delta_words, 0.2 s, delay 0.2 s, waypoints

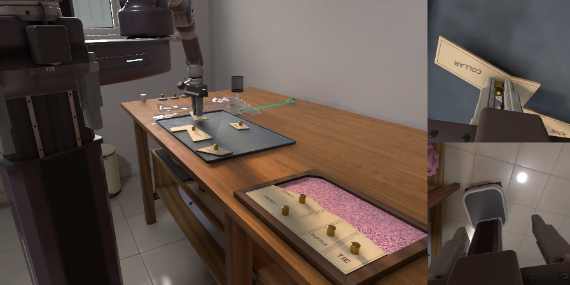R -195 103 349, 0 100 0, -62 0 -78, 94. L -79 330 1300, 0 100 1, 63 0 -78, 14. Base. Camera 380, -1 34 94, 100 3 0

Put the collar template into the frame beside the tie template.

R right 1 near 1 tipaway 0 L right 37 up 28 near 82 cw 11 close 14 B501500500
